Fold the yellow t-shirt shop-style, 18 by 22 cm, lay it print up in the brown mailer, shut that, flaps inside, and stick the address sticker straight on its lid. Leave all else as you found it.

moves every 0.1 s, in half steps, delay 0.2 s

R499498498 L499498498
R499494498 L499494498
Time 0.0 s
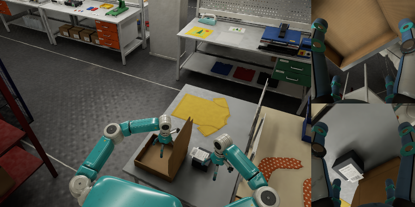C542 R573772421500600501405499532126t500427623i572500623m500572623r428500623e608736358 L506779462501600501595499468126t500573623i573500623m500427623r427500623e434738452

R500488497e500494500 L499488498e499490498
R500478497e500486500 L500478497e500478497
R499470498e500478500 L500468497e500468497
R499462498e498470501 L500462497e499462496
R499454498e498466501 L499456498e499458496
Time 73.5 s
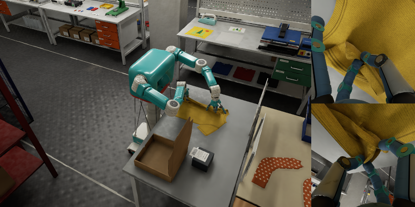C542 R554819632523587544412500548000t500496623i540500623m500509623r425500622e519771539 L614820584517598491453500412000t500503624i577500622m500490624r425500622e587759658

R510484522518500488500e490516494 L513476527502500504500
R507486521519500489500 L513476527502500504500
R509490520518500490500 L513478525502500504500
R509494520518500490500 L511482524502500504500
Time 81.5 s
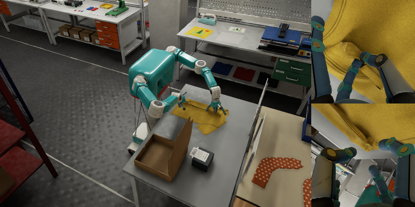C542 R547811605531576557412500548033t500477623i540500623m500523623r425500622e493746516 L614824583515599492453500412000t500504624i577500622m500490624r425500622e585761656

R497486479474500514500
R499488482479500512500
R499492489484500509500
R497494495489500506500
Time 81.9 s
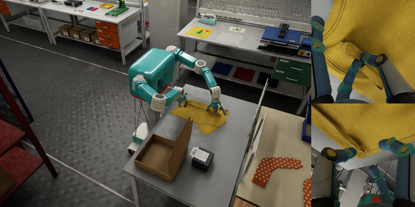C542 R546808600522588541412500548033t500477623i540500623m500523623r425500622e497738519 L614824583515598492453500412000t500504624i577500622m500490624r425500622e585761656

R499496498
hold
hold
hold
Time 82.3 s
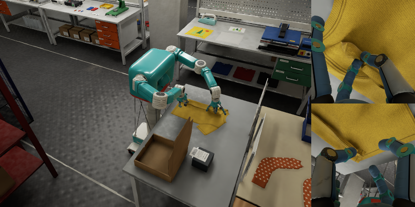C542 R546808599520591537412500548033t500477623i540500623m500523623r425500622e498736521 L614824583515598492453500412000t500504624i577500622m500490624r425500622e585761656

L500500500t500468470m500543455
L501502497t500477480i505500497m500534469r494500497
L498506496t500499494i513500492m500511490r488500494
L495506496t500516499i514500491m500490499r484500491
L496504497t500518500i513500491m500486500r487500491
L495502496t500519501i510500493m500483502r491500493
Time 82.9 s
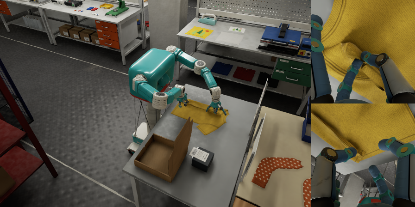C542 R546808599520591537412500548033t500477623i540500623m500523623r425500622e498736521 L614825582515599492453500412001t500506622i584500617m500491622r417500618e583762655

L493500492499500498500t500508501m500491502
L491500487498500496500t500501501m500497501
L488498482496500493500
L484496479496500493500t500498500i502500498m500501500
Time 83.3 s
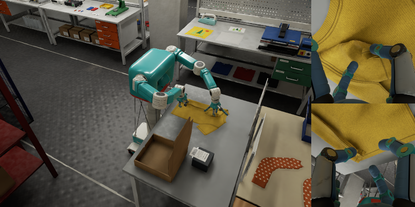C542 R546808599520591537412500548033t500477623i540500623m500523623r425500622e498736521 L613826581516598491453500412033t500524623i595500609m500477623r409500613e582762653

L480494477496500493500i502500498
L479492475497500495500
L480488477497500495500
L480482479
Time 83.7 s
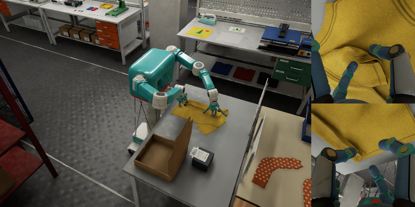C542 R546808599520591537412500548033t500477623i540500623m500523623r425500622e498736521 L610826576521597489453500412031t500522623i595500610m500478623r409500613e578762650

L480468488499500498500
L480456497
L481446511
L478442521502500504500
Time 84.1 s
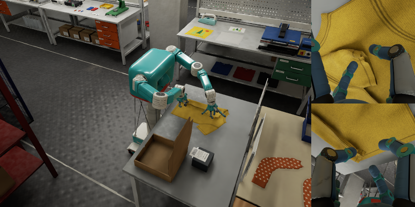C542 R546808599520591537412500548033t500477623i540500623m500523623r425500622e498736521 L606821572523597488453500412030t500522623i595500610m500478623r409500613e578758649

L479444528
L480452529502500504500
L486470521502500504500
hold
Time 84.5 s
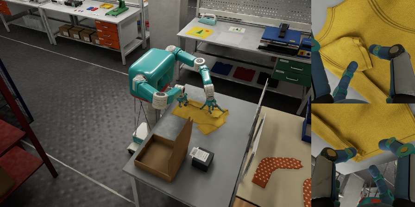C542 R546808599520591537412500548033t500477623i540500623m500523623r425500622e498736521 L601810576521597488453500412030t500522623i595500610m500478623r409500613e585751655

hold
hold
R488494482496494500500t500498500i523500501m500502500r482500490 L501492518501494502500
R477492458491488500500i551500489r483500490 L503488535501486506500
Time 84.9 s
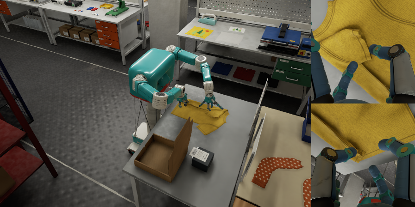C542 R546808599520591537412500548033t500477623i540500623m500523623r425500622e498736521 L600808578520597489453500412030t500522623i595500610m500478623r409500613e585750656

R471490438487482501500i546500489r486500491 L504488548503480510500
R468490426485478501500i530500488r491500493 L502488558504476511500
R471490418483476502500i513500492e440482483 L498488563504472511500
R476490415479474503500i508500494 L492488564503470514500
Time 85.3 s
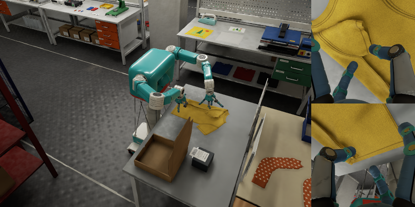C542 R542807589516593532408503539036t500475623i584500617m500525623r409500613e488734516 L601806586516598493463499407030t500522623i595500610m500478623r409500613e591749664

R484490422479472503500i506500495r499500499 L483488560503468514500
R491494430479472503500 L476490552505468513500
R502496442480470502500 L468496541505468513500
R512496452482470501500r499500499 L460498536504466511500
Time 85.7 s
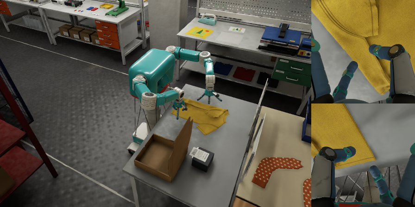C542 R537805571510597521402505519037t500475623i594500610m500525623r404500609e479731514 L598804599507600497485498401030t500522623i595500610m500478623r409500613e597748674

R526500460485468501500r498500498 L448500531501464506500
R537502459488464502500 L436502524499462503500
R549506457490462503500 L425506521500462500500
R556508456492462502500e541510512 L419510519502462499500e498512501
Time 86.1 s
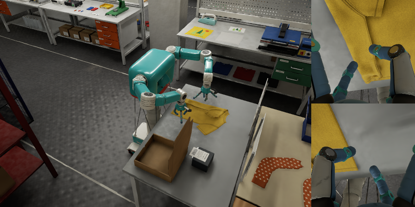C542 R541806560505599510400505495037t500475623i596500609m500525623r405500610e482732515 L589805606501600500511500401030t500522623i595500610m500478623r409500613e599748679

R560512456492462502500e543510513 L416514517500462500500e498514488
R561512457491462500500 L416516514500462500500
R558514461491464500500 L420516508500462500500
R557512466491464500500 L426516502501462502500
